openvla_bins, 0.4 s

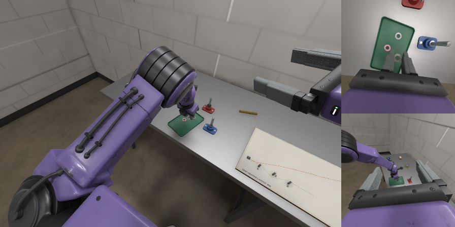R 212 -83 292, -46 -48 74, 80 -58 13, 94. L 100 10 798, 21 45 87, 76 48 -44, 23. Camera 1497, 0 -68 -74

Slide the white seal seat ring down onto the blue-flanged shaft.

128 128 128 128 128 128 255 162 114 97 127 166 169 33
